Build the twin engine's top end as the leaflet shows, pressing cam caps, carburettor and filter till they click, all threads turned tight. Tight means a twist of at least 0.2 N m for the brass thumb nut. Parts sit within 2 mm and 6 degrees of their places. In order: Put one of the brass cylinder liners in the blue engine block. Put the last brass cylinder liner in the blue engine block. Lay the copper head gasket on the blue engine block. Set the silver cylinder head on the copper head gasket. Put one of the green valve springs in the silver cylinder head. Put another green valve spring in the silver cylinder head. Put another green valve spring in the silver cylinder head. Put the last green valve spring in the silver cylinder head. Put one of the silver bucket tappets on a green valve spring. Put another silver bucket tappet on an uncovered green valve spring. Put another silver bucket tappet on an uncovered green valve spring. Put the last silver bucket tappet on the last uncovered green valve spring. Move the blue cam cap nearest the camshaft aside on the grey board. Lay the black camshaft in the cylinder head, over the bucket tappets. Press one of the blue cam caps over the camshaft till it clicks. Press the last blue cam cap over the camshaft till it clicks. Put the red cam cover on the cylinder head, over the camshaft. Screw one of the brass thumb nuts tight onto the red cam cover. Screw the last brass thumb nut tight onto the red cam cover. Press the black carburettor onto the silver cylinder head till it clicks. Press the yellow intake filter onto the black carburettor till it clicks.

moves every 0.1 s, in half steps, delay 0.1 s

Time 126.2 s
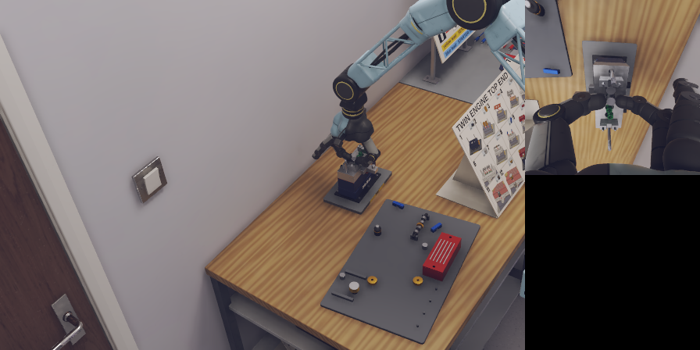C540 R521823639495600504418494557013t500478658i530607671m500515661r470606671e591675583

R501464497t500495500m500504500e518482495
R498452492t500493500i500508494m500510500r500508494
R495446480t500491500i500513491m500512500r500513491
R490448462498498501500t500491500i500514490m500511499r500514490
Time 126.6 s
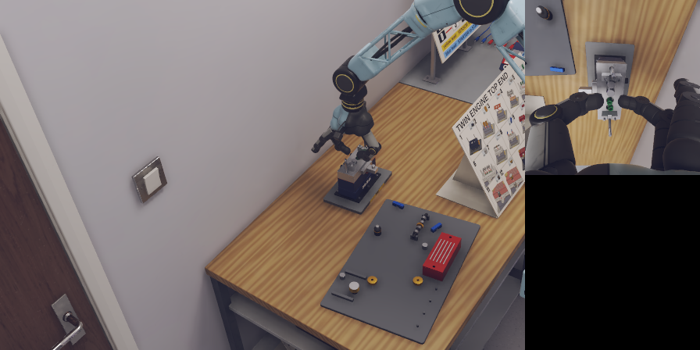C540 R521815638495600504418493557025t500473658i530610668m500521661r470610668e594672582

R483456429500496500500t500495500i500510492r500510492
R479466397500496500500t500499500i500505495
R473486370500494500500i500503497r500503497
R470506361i500505496r500504496
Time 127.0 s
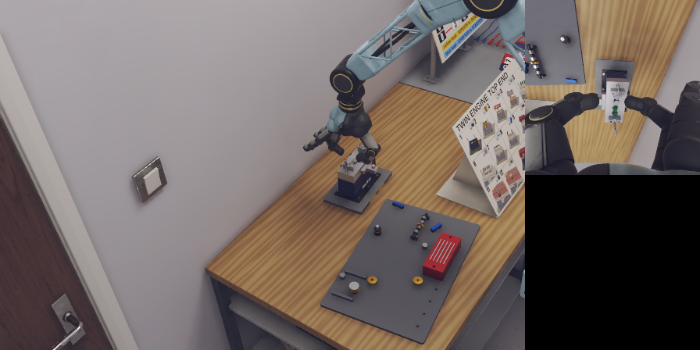C540 R517807622494600504417493555039t500467658i530620661m500530660r470621660e595664573

R472526360499494498500i500505496
R470534361499494498500r500505496
R471544363499494498500r500503497
R473552366500494500500i500501499r500503497
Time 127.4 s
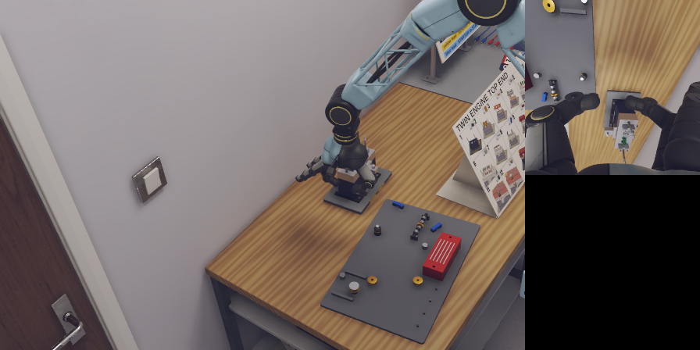C540 R512812594495600504415493552039t500468658i530624658m500530660r470623658e590660560

R475560370498494501500r500501499
R474566372498494501500
R474576379500494500500
R477582389500494500500
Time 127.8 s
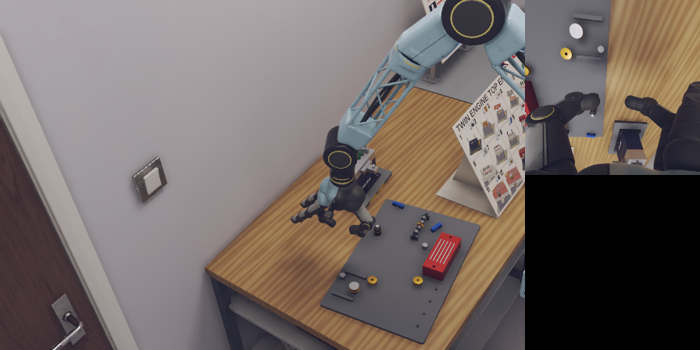C540 R506825568494600503413493549039t500468658i530623658m500530660r470625657e579662550

R484576417
R491560450498496501500
R497538479
R499522494
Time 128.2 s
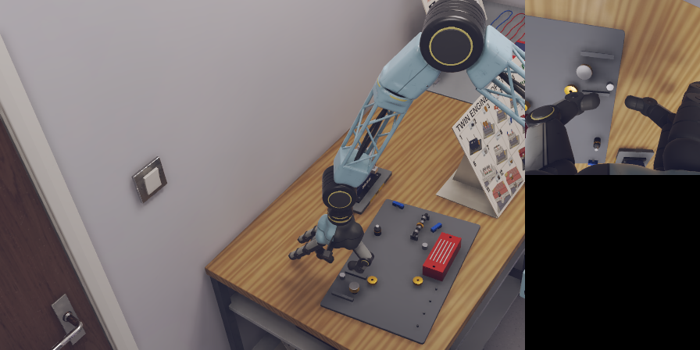C540 R503839553495600503411494546039t500468658i530623658m500530660r470625657e567670541

R499508498
R500504500
hold
hold
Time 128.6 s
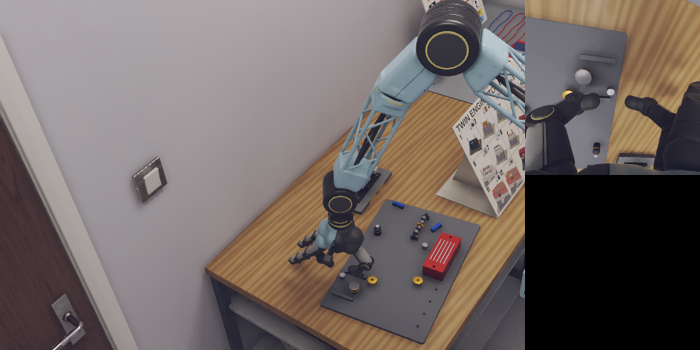C540 R503841552494600503411494546039t500468658i530623658m500530660r470625657e565672541

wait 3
R500510500t500504500m500497500
R500520500t500505500m500495500
R501530502t500505500
R501532502m500495500
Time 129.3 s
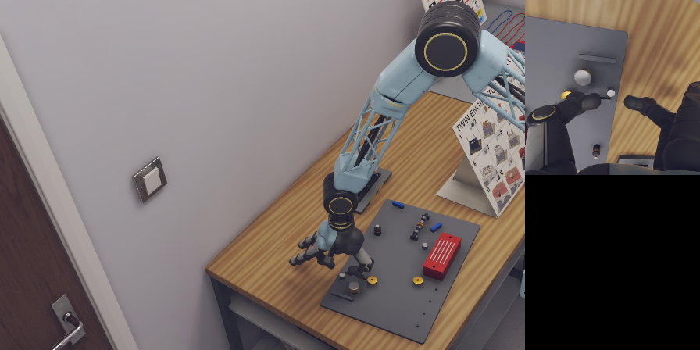C540 R503843553494600503411494546034t500470658i530623658m500527660r470625657e564674542

R503530501t500503500m500496500
R500522500m500496500
R500512500t500503500m500496501
R500508500t500504500m500496501
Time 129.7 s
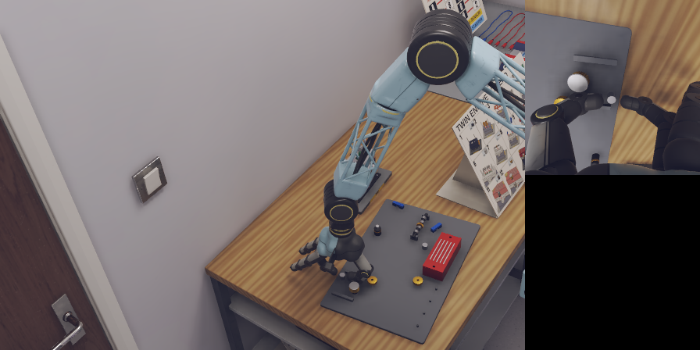C540 R503849553494600502411494546025t500474658i530623658m500522660r470625657e561678542

Rt500504500m500495500
Rt500504500m500495500
Rt500504500m500495500
Rt500504500m500495500
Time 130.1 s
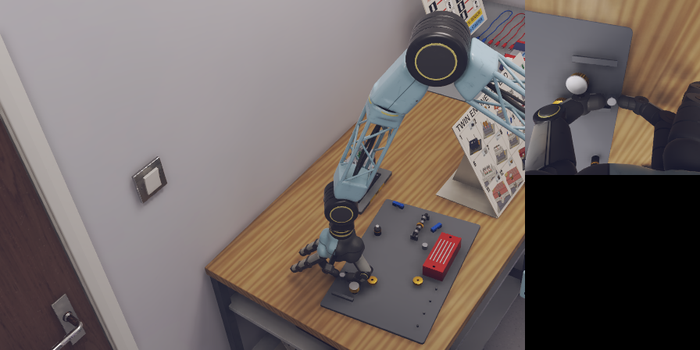C540 R503849553494600503411494546016t500477658i530623658m500517660r470625657e560678542

Rt500504500m500495500
Rt500500499i500501499m500498498r500499501
Rt500501498i500497502m500496497r500494505
R500498500i500495504r500493506
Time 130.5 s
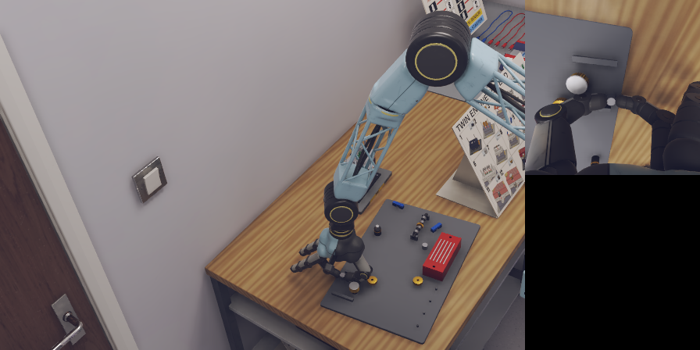C540 R503849553494600502411494546012t500479658i530623659m500514661r470624657e560678542

R502488499t500503499i500495504m500495498r500492506
R501480502i500498502r500492506
R502476508r500492506
R505466525500502500500i500501499r500492505
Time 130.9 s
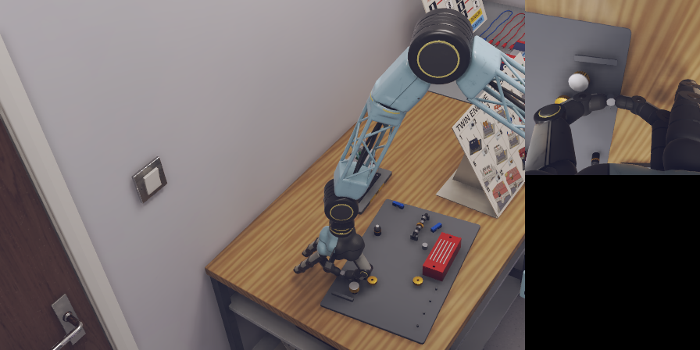C540 R503847553494600503411494546011t500479658i530614666m500513660r470614665e561677542

R512450550
R518434577500504500500i500499501r500495503
R523426599500504500500i500497502
R526426612500504500500
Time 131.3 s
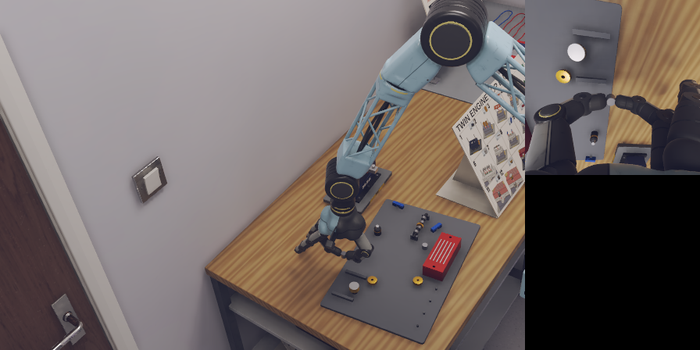C540 R506836564494600503412493547011t500479658i530614666m500513660r470607670e568671547

R528428615500504500500i500499500
R529432617499506498500i500498501e566476557
R528434620499506498500i500497502e563480554
R527438622500506500500i500495503e555486549
